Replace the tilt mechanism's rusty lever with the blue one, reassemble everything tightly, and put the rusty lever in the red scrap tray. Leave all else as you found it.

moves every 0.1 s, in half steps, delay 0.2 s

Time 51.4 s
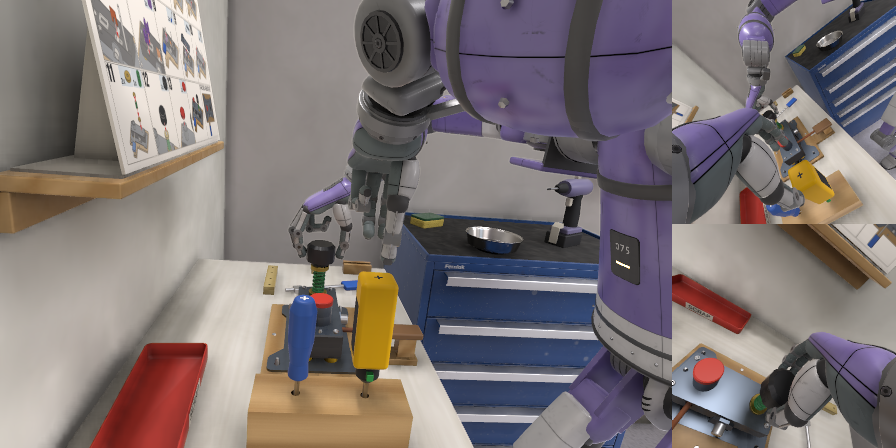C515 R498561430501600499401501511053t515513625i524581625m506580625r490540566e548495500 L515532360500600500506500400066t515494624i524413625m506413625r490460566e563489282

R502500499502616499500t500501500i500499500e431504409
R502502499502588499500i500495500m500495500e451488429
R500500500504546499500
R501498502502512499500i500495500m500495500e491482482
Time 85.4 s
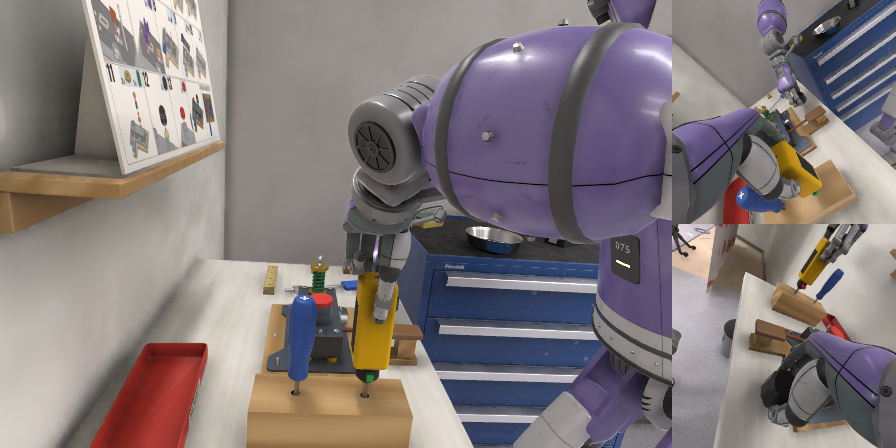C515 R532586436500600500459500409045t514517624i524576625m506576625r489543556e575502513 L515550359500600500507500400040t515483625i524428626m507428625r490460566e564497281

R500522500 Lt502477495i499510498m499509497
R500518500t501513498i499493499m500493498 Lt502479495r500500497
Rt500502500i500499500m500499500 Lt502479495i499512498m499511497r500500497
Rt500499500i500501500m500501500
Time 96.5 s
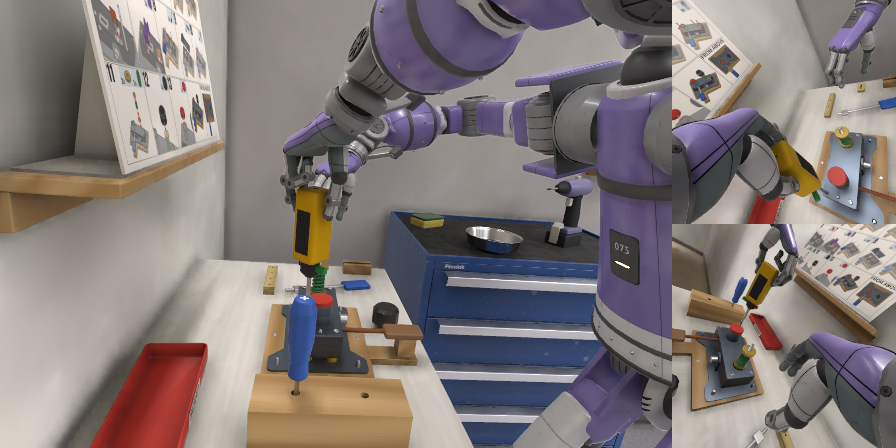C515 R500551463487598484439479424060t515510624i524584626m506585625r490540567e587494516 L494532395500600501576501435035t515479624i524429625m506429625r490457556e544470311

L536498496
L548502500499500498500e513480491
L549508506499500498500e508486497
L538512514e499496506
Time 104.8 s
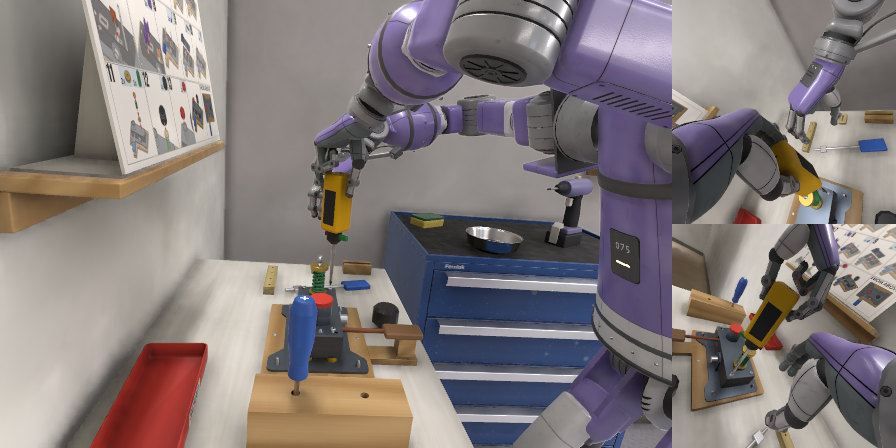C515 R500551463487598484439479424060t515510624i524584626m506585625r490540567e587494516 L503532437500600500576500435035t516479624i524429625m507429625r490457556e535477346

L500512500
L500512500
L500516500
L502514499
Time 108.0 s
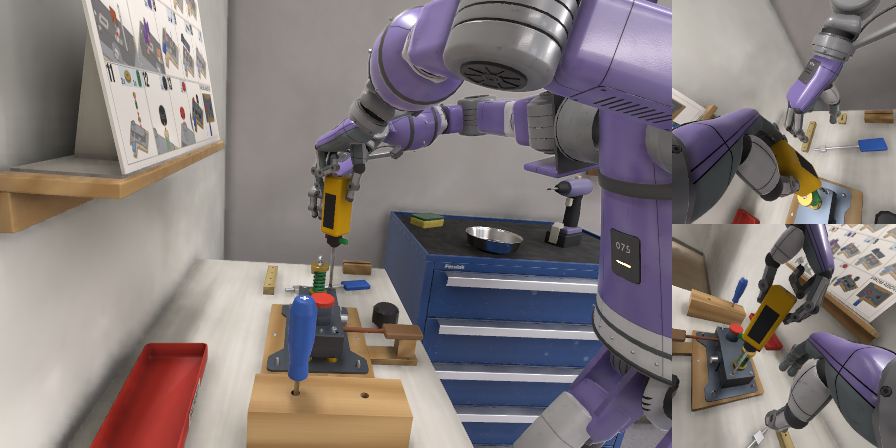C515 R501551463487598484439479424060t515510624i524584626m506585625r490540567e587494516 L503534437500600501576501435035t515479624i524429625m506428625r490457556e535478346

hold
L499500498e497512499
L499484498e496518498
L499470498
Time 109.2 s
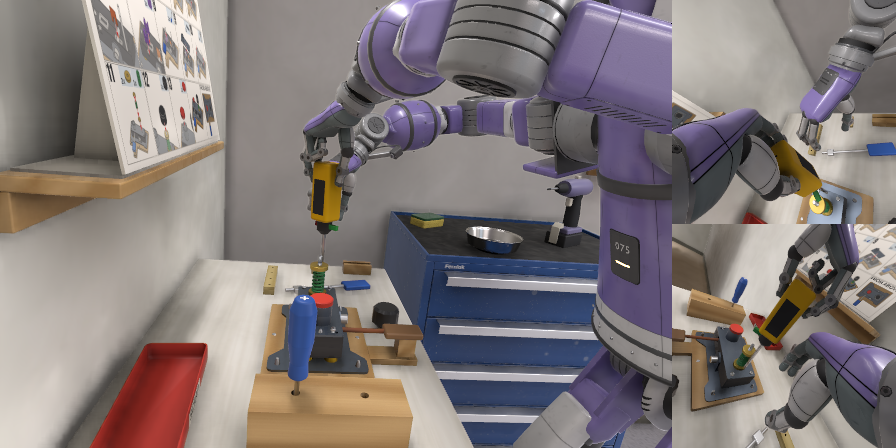C515 R500551463487598484439479424060t515510624i524584626m506585625r490540567e587494516 L496528438501600499576499435035t516479624i524428625m506429625r490457556e534480349

L492516495498500501500
L499512498
hold
hold
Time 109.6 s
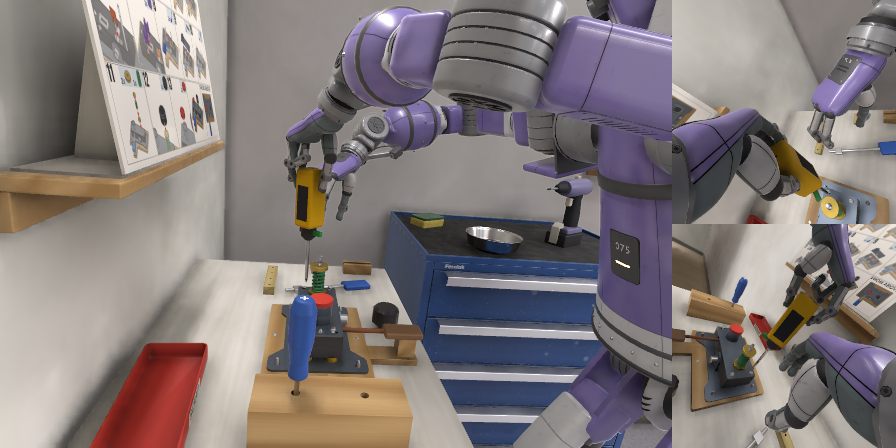C515 R500551463487598484439479424060t515510624i524584626m506585625r490540567e587494516 L491532436501600499576498435035t516479624i524428625m506429625r490457556e534483349

hold
L499498506
L497500509
Lt504456481i497524492m500522491
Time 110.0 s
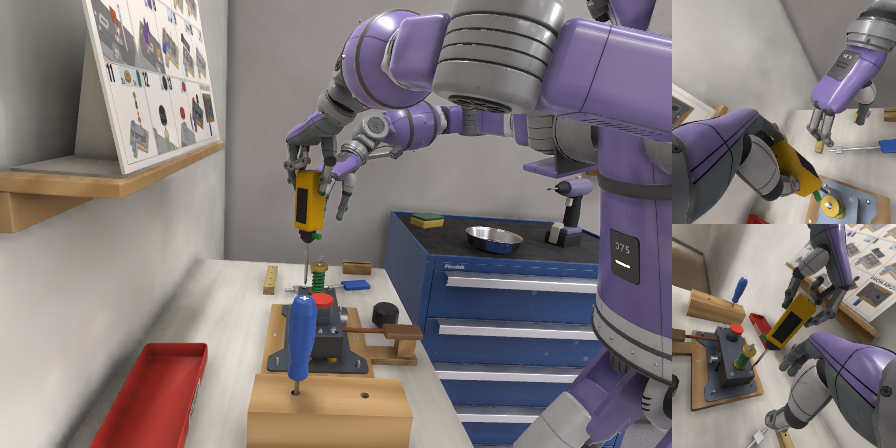C515 R500551463487598484439479424060t515510624i524584626m506585625r490540567e587494516 L491532436500600498576498435035t516479624i524428625m506429625r490457556e534484349

hold
hold
hold
hold
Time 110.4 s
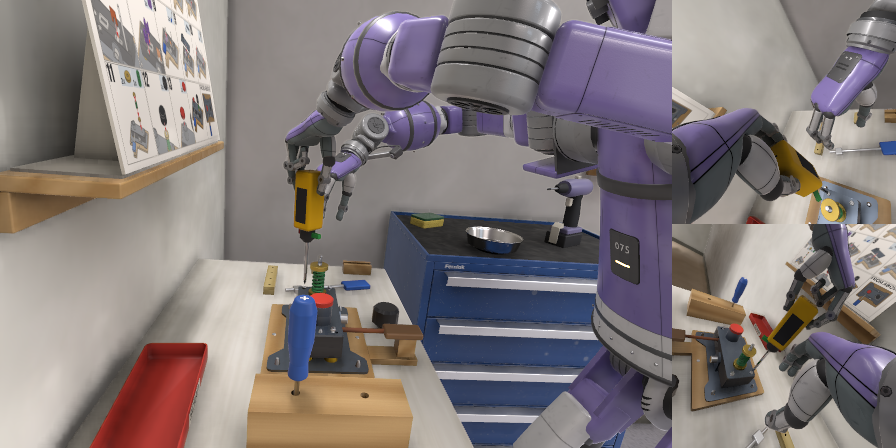C515 R500551463487598484439479424060t515510624i524584626m506585625r490540567e587494516 L490533437500600498576498435035t516479624i523429625m507429625r490457556e534484351

L500502500
L500506500
L500512500
L502512499
L502512499
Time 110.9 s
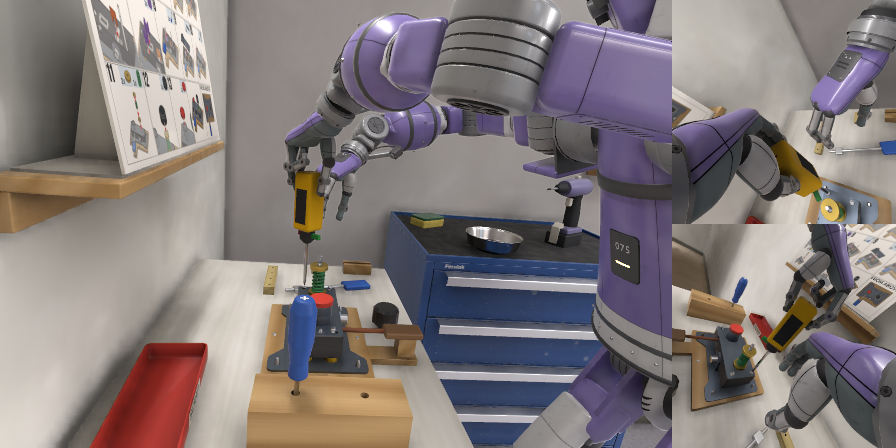C515 R500551463487598484439479424060t515510624i524584626m506585625r490540567e587494516 L490533437500600498576498435035t516479624i523429625m507429625r490457556e534484351

L500514500
L500514500
hold
L499514498
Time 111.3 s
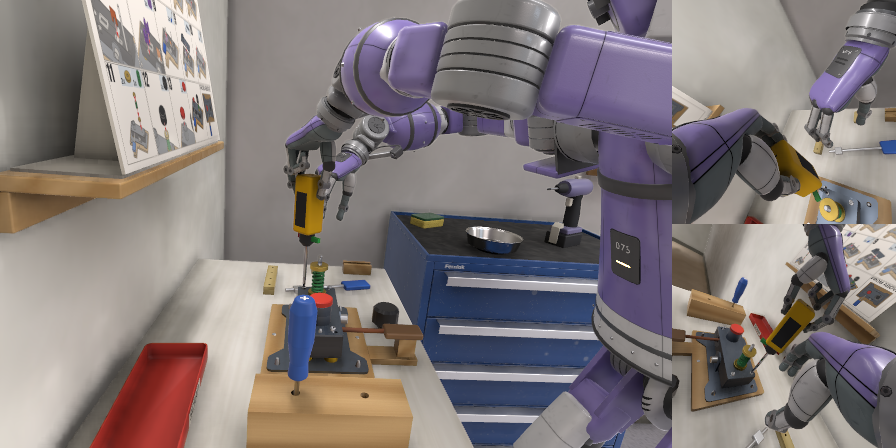C515 R501551463487598484439479424060t515510624i524584626m506585625r490540567e587494516 L490535437500600499576499435035t516479624i523429625m507429625r490457556e534485351

hold
hold
hold
hold
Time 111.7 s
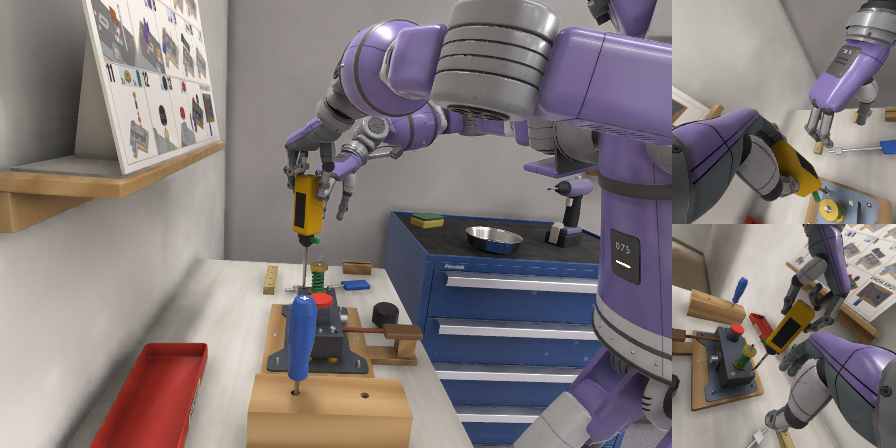C515 R501551463487598484439479424060t515510624i524584626m506585625r490540567e587494516 L490535437500600498576499435035t515479624i523429625m508429625r490457556e534486351

hold
hold
L502514499
hold
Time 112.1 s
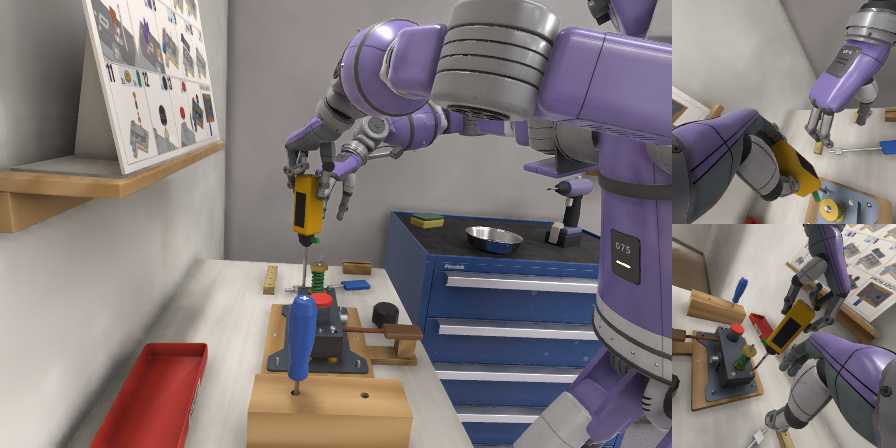C515 R501551463487598484439479424060t515510624i524584626m506585625r490540567e587494516 L490535437500600499576499435035t515479624i523429625m508429625r490457556e534486351

L502514496
hold
hold
L501514497
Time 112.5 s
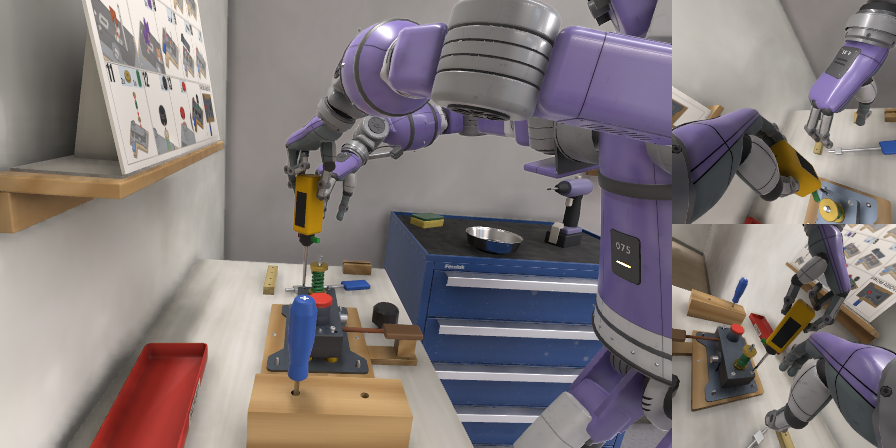C515 R501551463487598484439479424060t515510624i524584626m506585625r490540567e587494516 L490535437500600499576499435035t515479624i523429625m508429625r490457556e534485350

hold
L499514498
hold
hold
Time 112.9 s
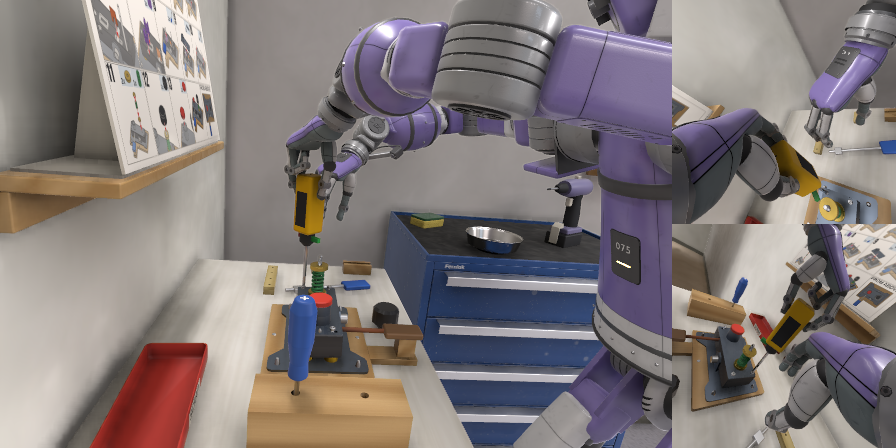C515 R501551463487598484439479424060t515510624i524584626m506585625r490540567e587494516 L491535437500600499576499435035t515479624i523429625m508429625r490457556e534485350

L502514499
hold
hold
L499514498
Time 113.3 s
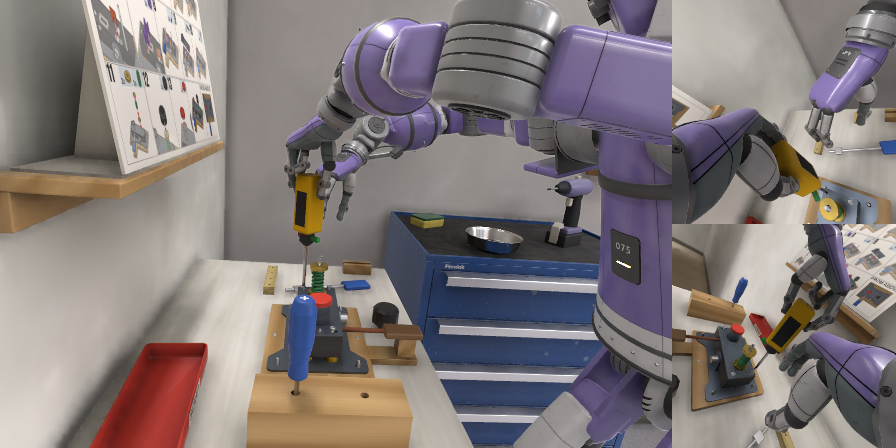C515 R501551463487598484439479424060t515510624i524584626m506585625r490540567e587494516 L490534437500600499576499435035t515479624i523429625m508429625r490457556e534485350

hold
hold
hold
hold
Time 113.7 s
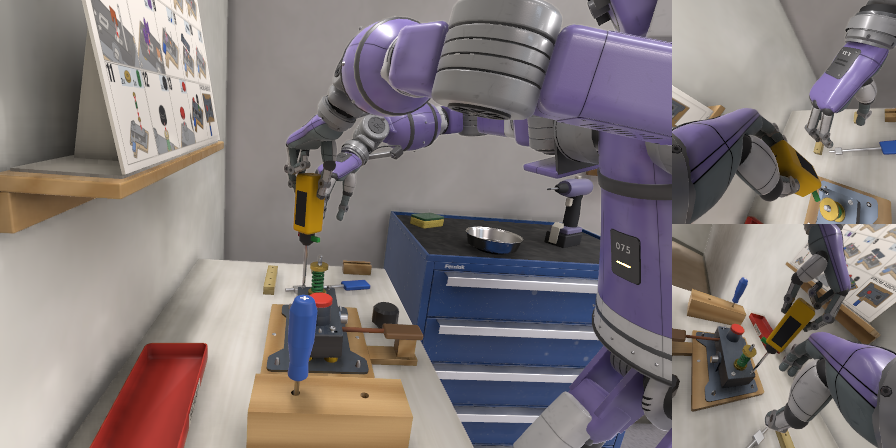C515 R501551463487598484439479424060t515510624i524584626m506585625r490540567e587494516 L490534437500600499576499435035t515479624i523429625m508429625r490457556e534485350

hold
hold
hold
hold
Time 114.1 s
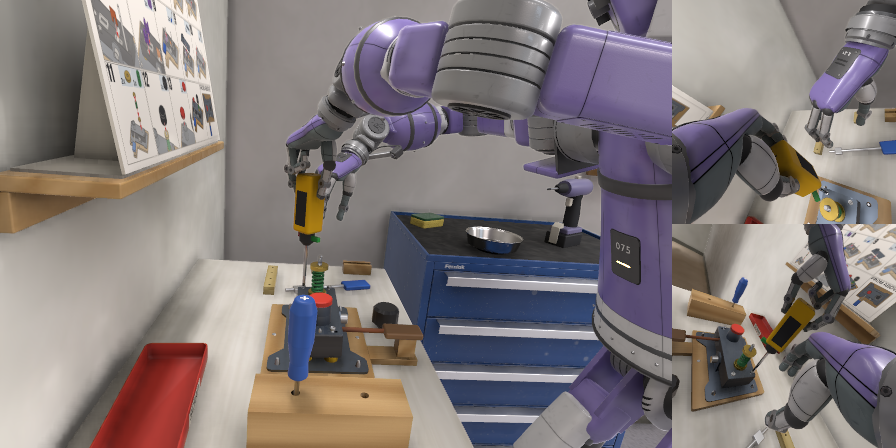C515 R501551463487598484439479424060t515510624i524584626m506585625r490540567e587494516 L490534437500600499576499435035t515479624i523429625m508429625r490457556e534485350

hold
hold
Li498523493m498522491
hold
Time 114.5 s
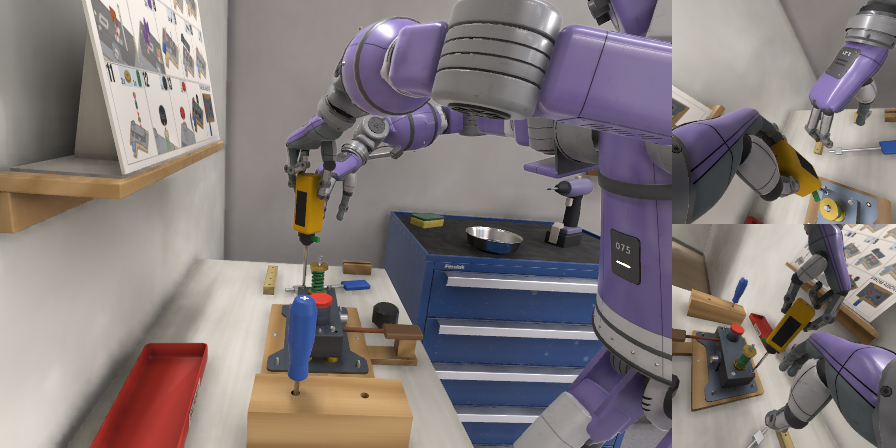C515 R501551463487598484439479424060t515510624i524584626m506585625r490540567e587494516 L490534437500600499576499435035t515479624i523429625m508429625r490457556e534485350

hold
L501504497
L501490497
L499474498
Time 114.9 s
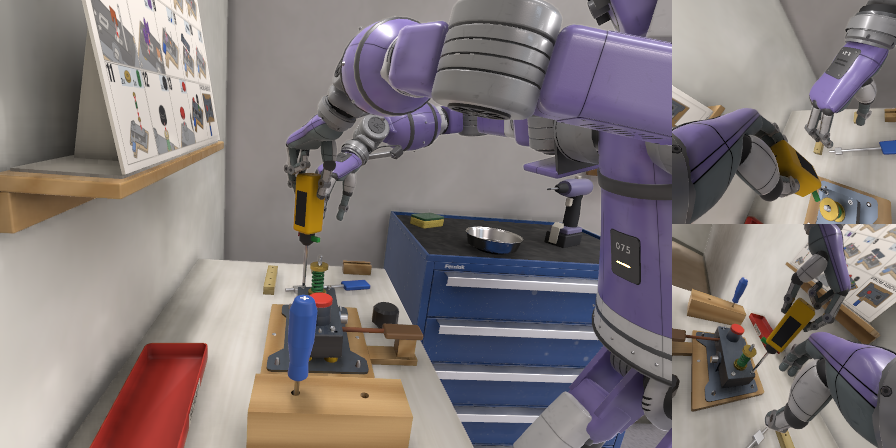C515 R501551463487598484439479424060t515510624i524584626m506585625r490540567e587494516 L490534437500600499576499435035t515479624i524429625m507429625r490457556e534485350

L498460501
L501460502
L501470502
L500480500
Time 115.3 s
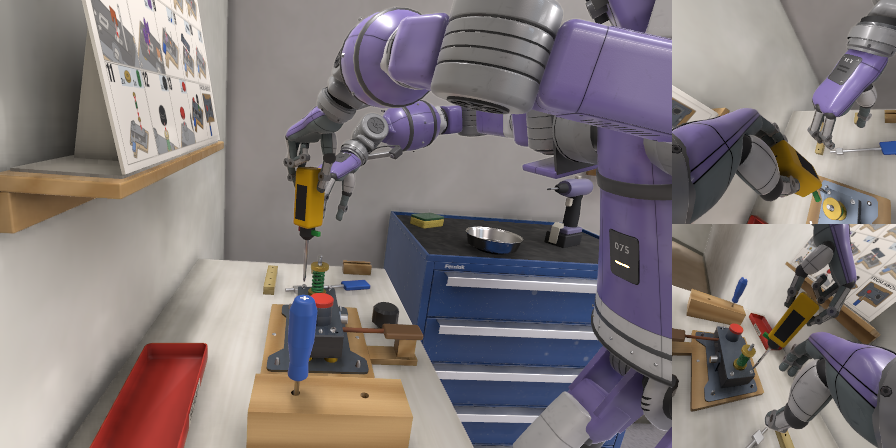C515 R500551463487598484439479424060t515510624i524584626m506585625r490540567e587494516 L490530436500600498576498435035t516479624i524429625m507429625r490457556e534483350

L500482500
L500486500
hold
hold
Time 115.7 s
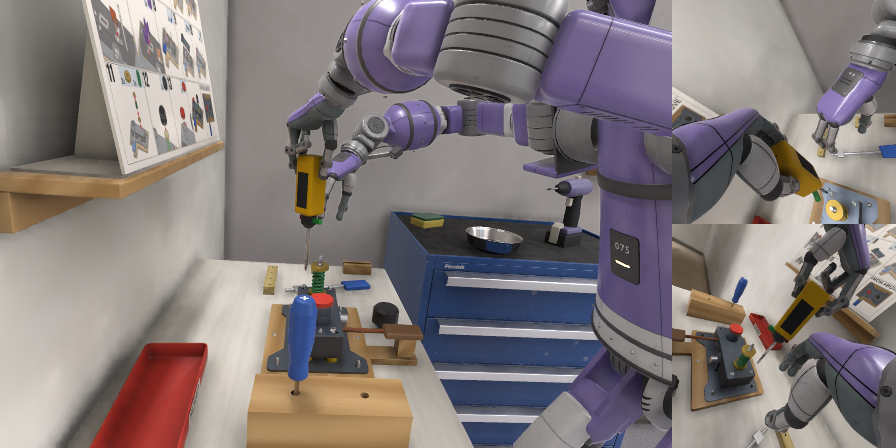C515 R500551463487598484439479424060t515510624i524584626m506585625r490540567e587494516 L490525437500600498576498435035t516479624i524429625m507429625r490457556e534481351

hold
hold
hold
hold
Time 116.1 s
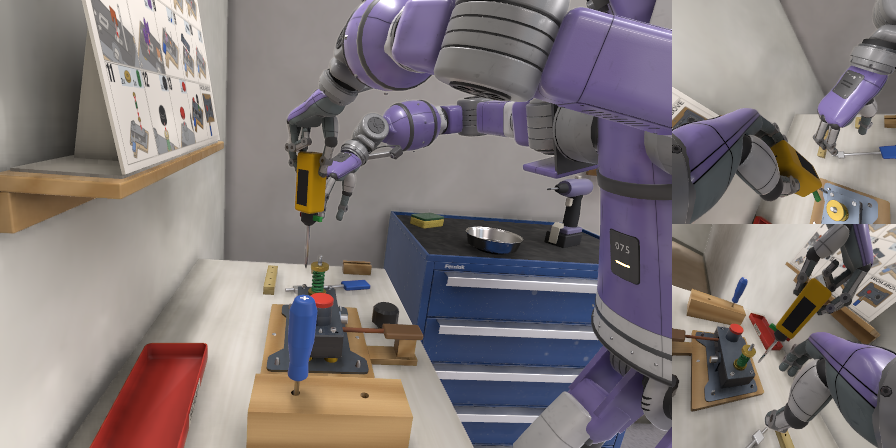C515 R500551463487598484439479424060t515510624i524584626m506585625r490540567e587494516 L490524437500600498576498435035t516479624i524429625m507429625r490457556e534481351

hold
hold
hold
hold
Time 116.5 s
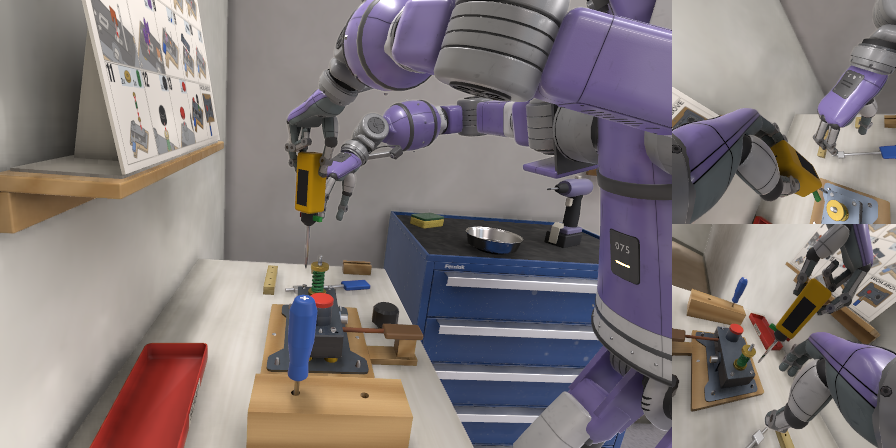C515 R500551463487598484439479424060t515510624i524584626m506585625r490540567e587494516 L490524437500600498576498435035t516479624i524429625m507429625r490457556e534481351

hold
hold
hold
hold
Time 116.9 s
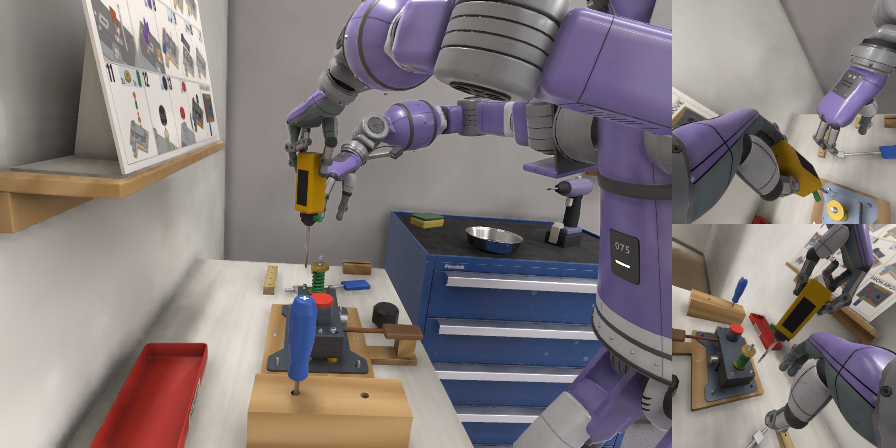C515 R500551463487598484439479424060t515510624i524584626m506585625r490540567e587494516 L490524437500600498576498435035t516479624i524429625m507429625r490457556e534481351

Lt506455481
hold
hold
hold
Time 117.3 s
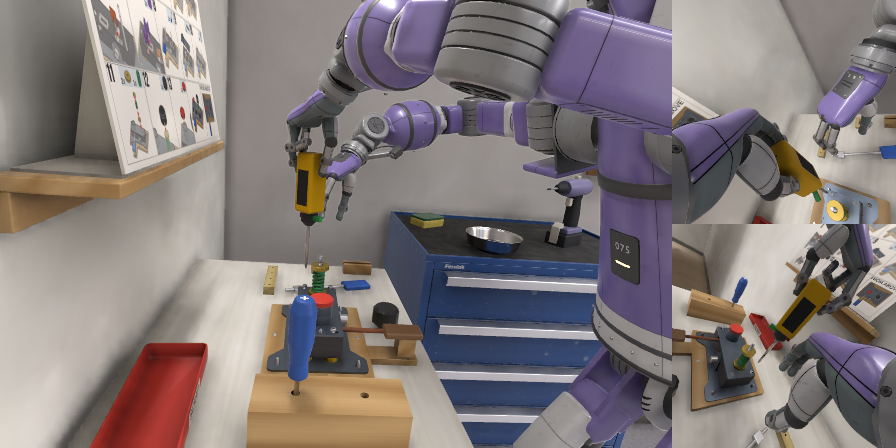C515 R500551463487598484439479424060t515510624i524584626m506585625r490540567e587494516 L490524437500600498576498435035t516479624i524429625m507429625r490457556e534481351

hold
hold
hold
hold
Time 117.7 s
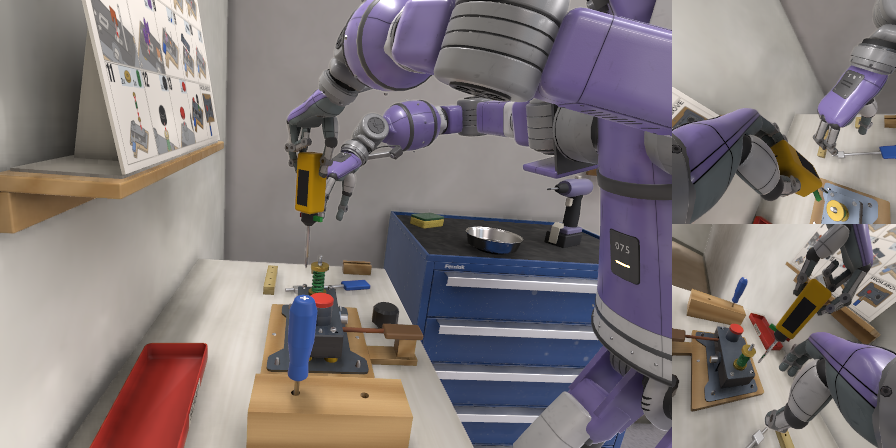C515 R500551463487598484439479424060t515510624i524584626m506585625r490540567e587494516 L490524437500600498576498435035t517479624i524429625m507429625r490457556e534481351

hold
hold
hold
hold
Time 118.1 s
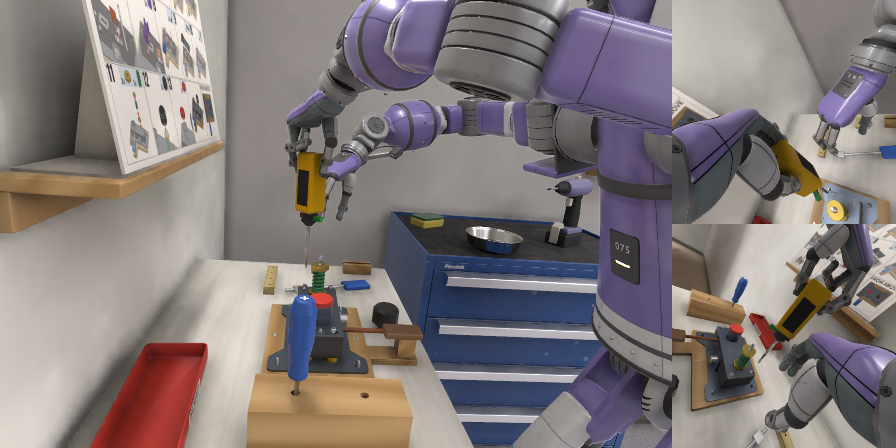C515 R500551463487598484439479424060t515510624i524584626m506585625r490540567e587494516 L490524437500600498576498435035t517479624i524429625m507429625r490457556e534481351

hold
hold
hold
hold
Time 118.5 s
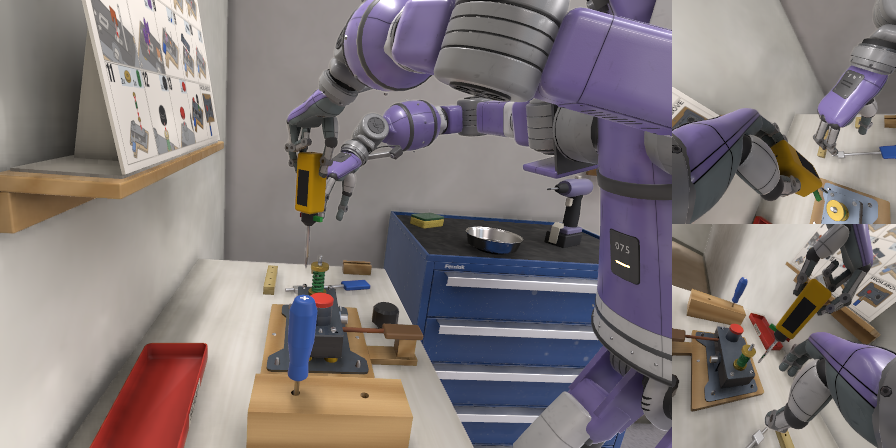C515 R500551463487598484439479424060t515510624i524584626m506585625r490540567e587494516 L490524437500600498576498435035t517479624i524429625m507429625r490457556e534481351

hold
Lt504455481
hold
hold
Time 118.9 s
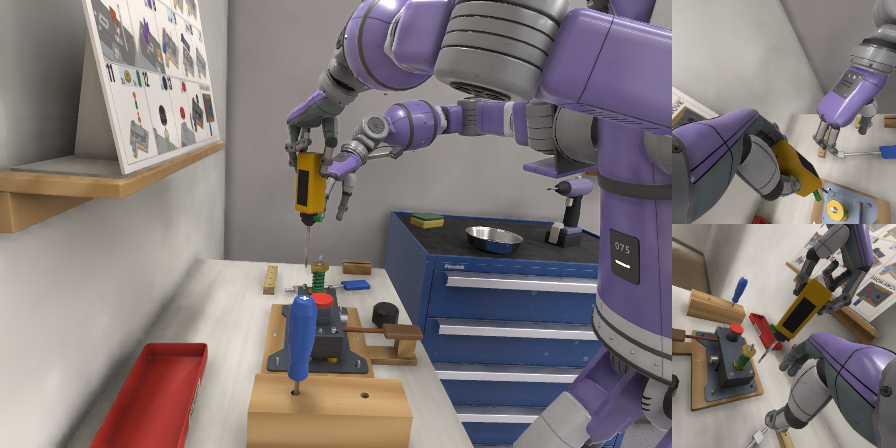C515 R500551463487598484439479424060t515510624i524584626m506585625r490540567e587494516 L490524437500600498576498435035t517479624i524429625m507429625r490457556e534481351

hold
hold
hold
hold
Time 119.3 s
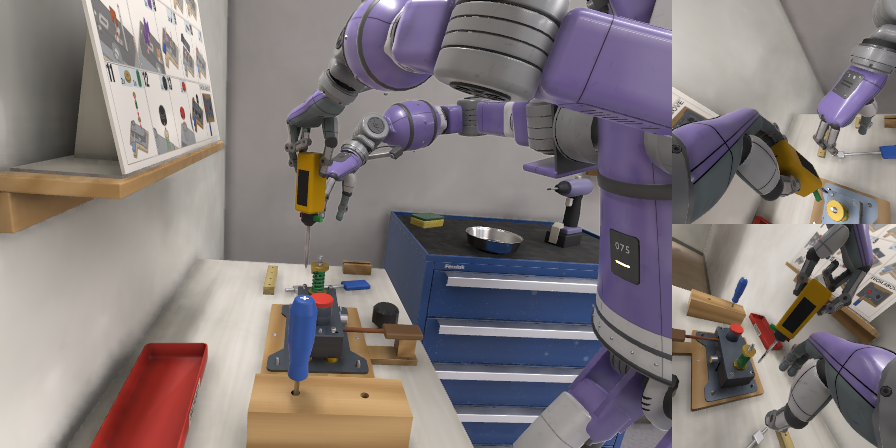C515 R500551463487598484439479424060t515510624i524584626m506585625r490540567e587494516 L490524437500600498576498435035t517479624i524429625m507429625r490457556e534481351

hold
hold
hold
hold
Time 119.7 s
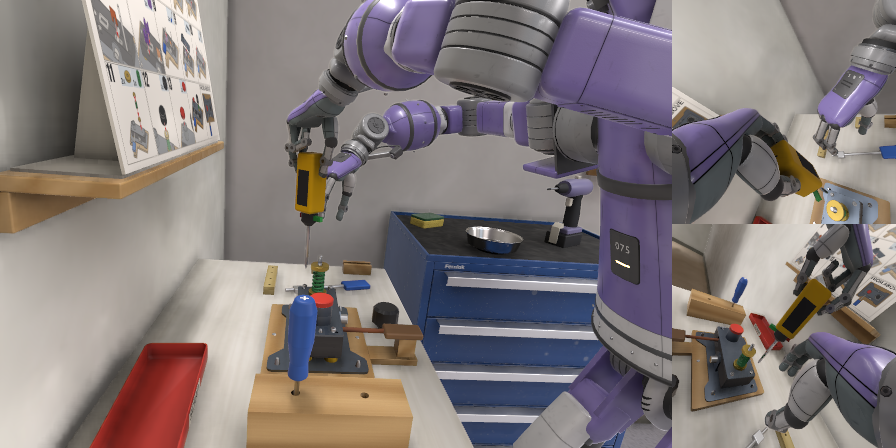C515 R500551463487598484439479424060t515510624i524584626m506585625r490540567e587494516 L490524437500600498576498435035t517479624i524429625m507429625r490457556e534481351

hold
hold
Lt503455481
hold
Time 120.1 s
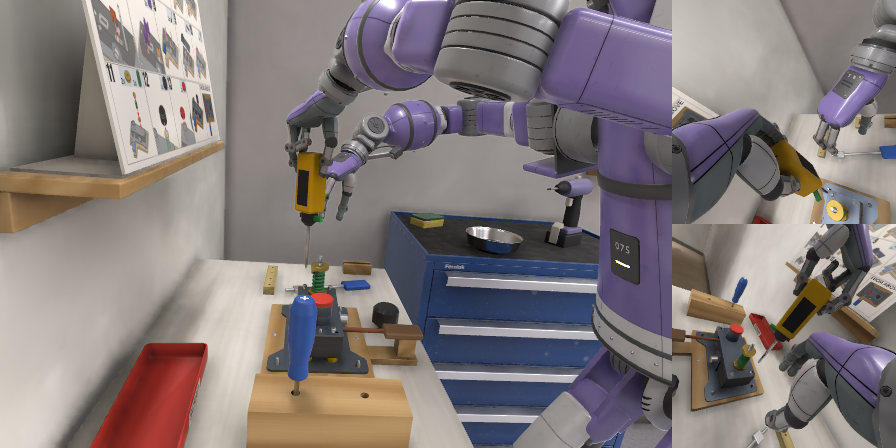C515 R500551463487598484439479424060t515510624i524584626m506585625r490540567e587494516 L490524437500600498576498435035t517479624i524429625m507429625r490457556e534481351

hold
hold
hold
hold
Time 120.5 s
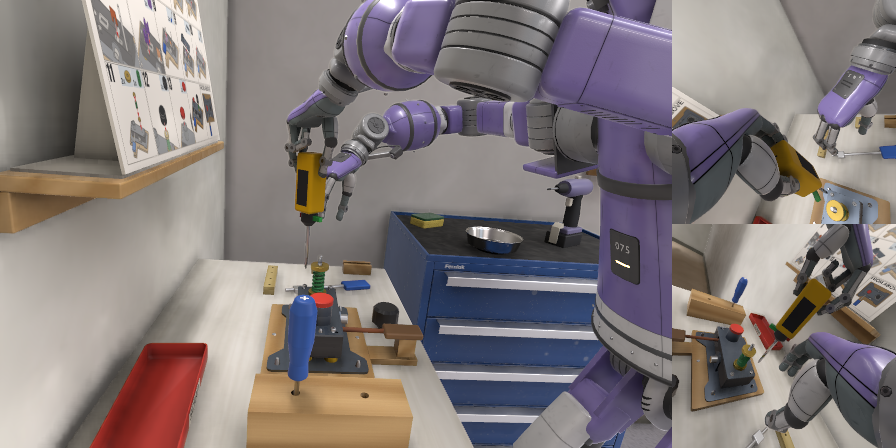C515 R500551463487598484439479424060t515510624i524584626m506585625r490540567e587494516 L490524437500600498576498435035t515479624i524429625m507429625r490457556e534481351

hold
hold
L498484497
L495468492
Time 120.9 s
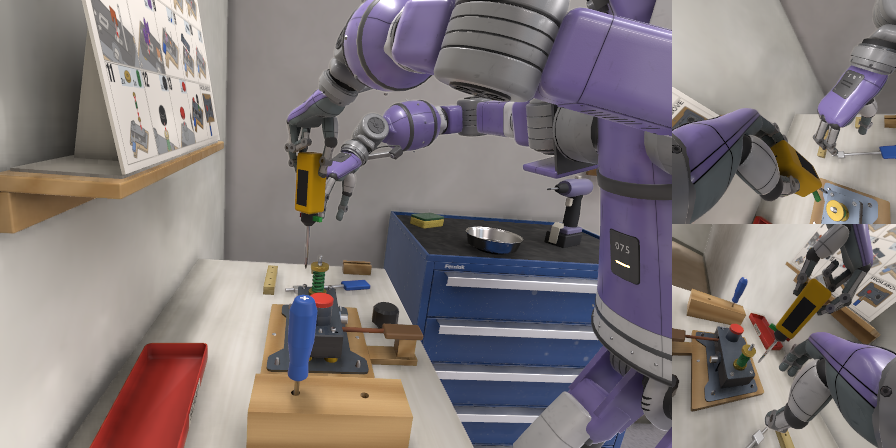C515 R500551463487598484439479424060t515510624i524584626m506585625r490540567e587494516 L490524437500600498576498435035t515479624i524429625m507429625r490457556e534481351

L490444480
L489432464502504499500e507464474
L499444432503518501500e504472433
L512466404503530501500e505492397
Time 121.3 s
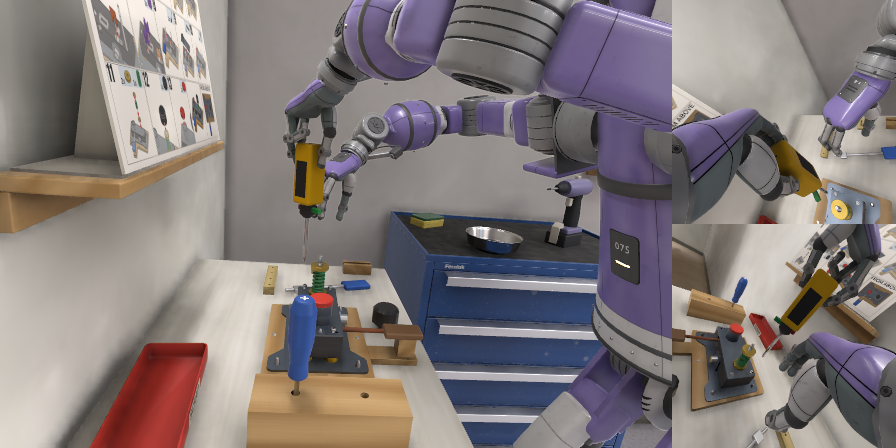C515 R500551463487598484439479424060t515510624i524584626m506585625r490540567e587494516 L489519435500600498576498435035t515479624i524429625m507429625r490457556e535478350

L525488388502536499500e508514380
L532492391502536499500e516522385
L539502391500538500500e522532388
L544504395500540500500e529530398
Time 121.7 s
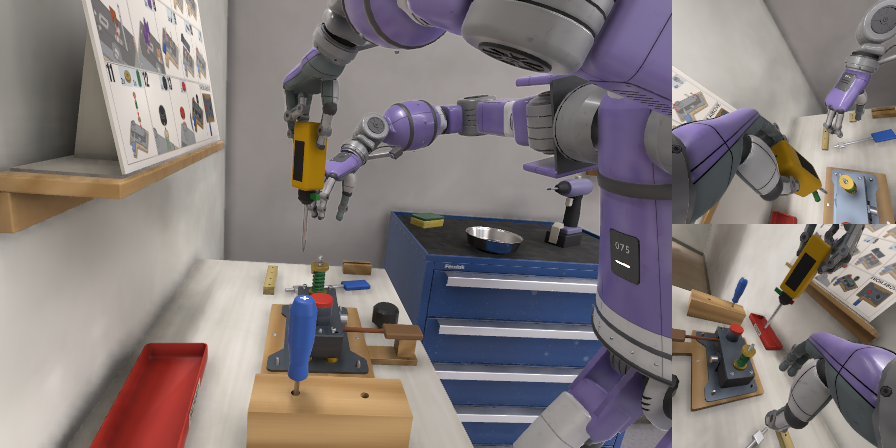C515 R500551463487598484439479424060t515510624i524584626m506585625r490540567e587494516 L491510417500600500563500423035t515479624i524429625m507429625r490457556e536476331

L548512397499538498500
L551512398500538500500
L553514399500538500500
L553514399500538500500
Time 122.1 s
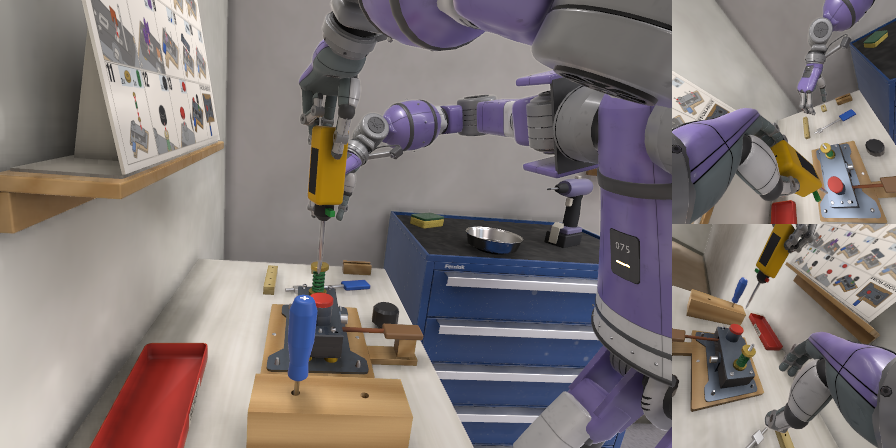C515 R500551463487598484439479424060t515510624i524584626m506585625r490540567e587494516 L499511395499600500540501408035t515479624i524429625m507429625r490457556e542482309

L549524403499534498500e551532431
L546538406499530498500e556534432
L536556419499520498500e552536445
L526564438e547536455
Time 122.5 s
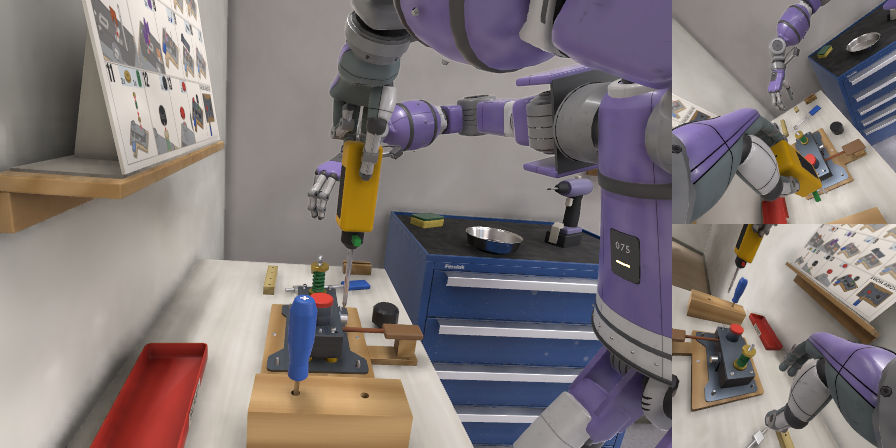C515 R500551463487598484439479424060t515510624i524584626m506585625r490540567e587494516 L509515374498600501515501401035t515479624i524429625m507429625r490457556e552490293

L514552460e534526471
L510538475e521518484
L505516490e510506493
hold
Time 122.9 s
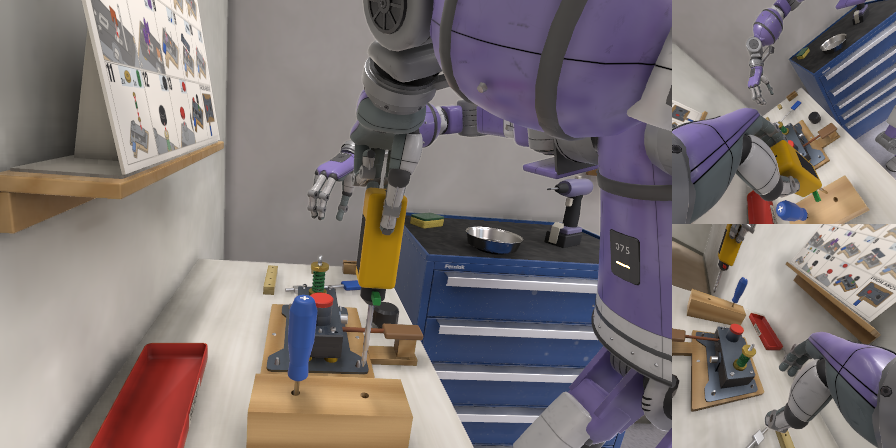C515 R500552463487598484439479424060t515510624i524584626m506585625r490540567e587495516 L515527360498600501507501400035t515479624i524429625m507429625r490457556e562497283

hold
hold
hold
hold
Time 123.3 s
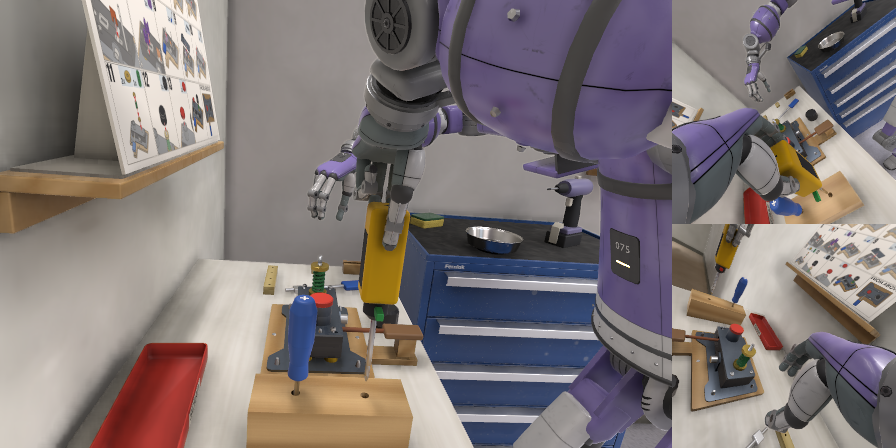C515 R500551463487598484439479424060t515510624i524584626m506585625r490540567e587494516 L516529359499600501507501400035t515479624i524429625m507429625r490457556e563498282

hold
hold
hold
L500506500
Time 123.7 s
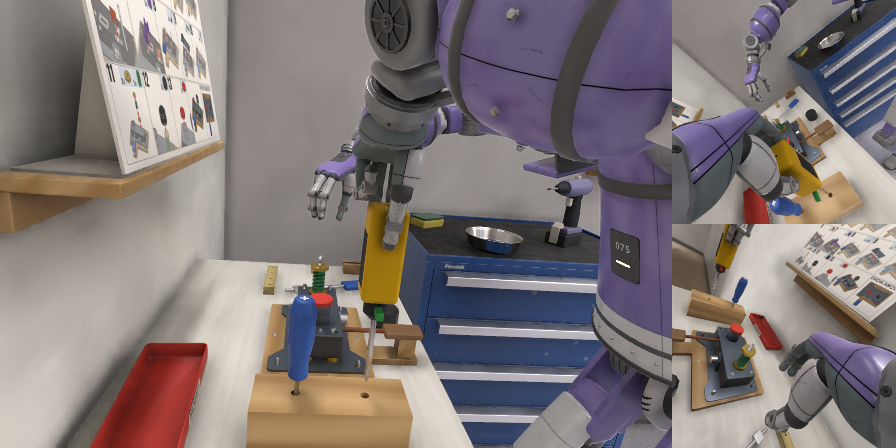C515 R500551463487598484439479424060t515510624i524584626m506585625r490540567e587494516 L516529359499600501507501400035t515479624i524429625m507429625r490457556e563498282

L500516500499500498500
L500528500
L500536500t506455481m498523490
L500542500
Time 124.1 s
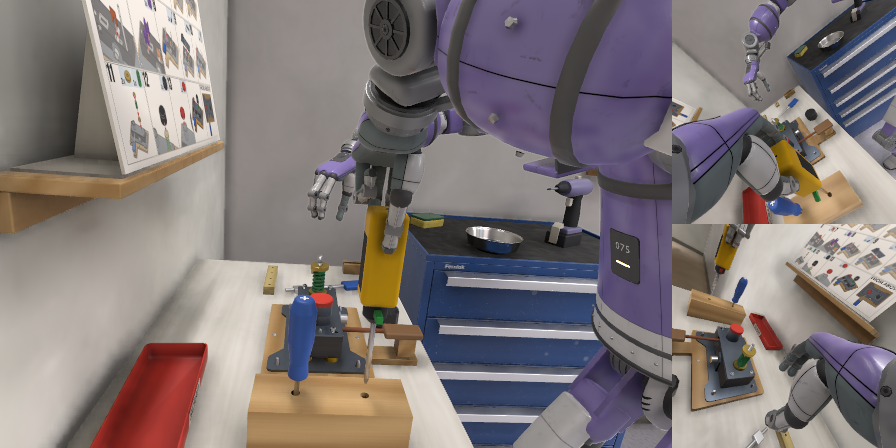C515 R500551463487598484439479424060t515510624i524584626m506585625r490540567e587494516 L516531359499600501507501400035t515479624i524429625m507429625r490457556e563499282

L500544500
L500546500
L502544499
L502536499
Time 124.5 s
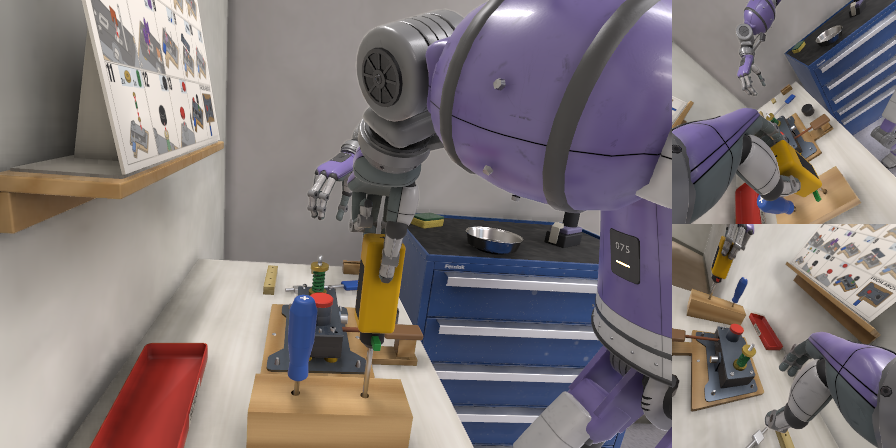C515 R500551463487598484439479424060t515510624i524584626m506585625r490540567e587494516 L516539359500600500507500400035t517479624i524429625m505429625r490457556e564503282

L500526500
L500520500t503455481
L500518500t502465488i498518495m500517493e502500499
Lt500488498i499506499m500506498
